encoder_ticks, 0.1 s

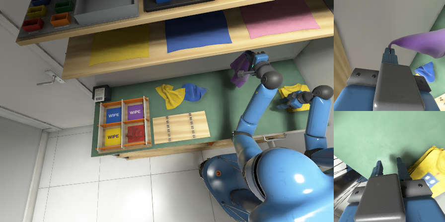R joints 10 0 123 19 -112 -51, 449 -211 102, 22 27 -94, 77 -64 -1, 42. L joints -27 26 124 -25 -83 -77, 631 44 400, 94 0 -35, -35 0 -94, 3. Torso joints 647. Base. Camera 112 444 1044, 39 6 -92, -11 -99 -11
2158,2053,3447,2262,773,1471,42,1745,2342,3462,1764,1102,1169,3,647,0,0,2048

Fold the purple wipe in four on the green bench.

2158,2053,3447,2263,773,1471,42,1736,2343,3454,1755,1107,1176,0,647,0,0,2048
